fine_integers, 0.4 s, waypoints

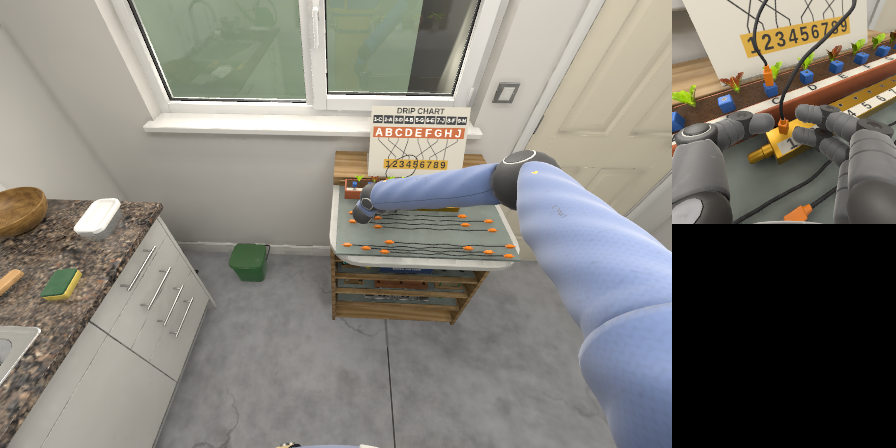R 1061 -190 905, 81 -41 -41, -49 -86 -11, 23, tips 0 -23 159, 15 22 160, -15 21 160. Base. Camera 139 -3 1713, 68 2 -73, 2 -100 0
106089,-18958,90527,23867,-7297,15859,2252,0,-2321,15858,1517,2219,15995,-1517,2144,15993,0,0,0

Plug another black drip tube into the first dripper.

97924,-15852,93599,24624,-12388,12136,2124,0,-2260,15862,1517,2180,15952,-1517,2054,15985,-2,1,2
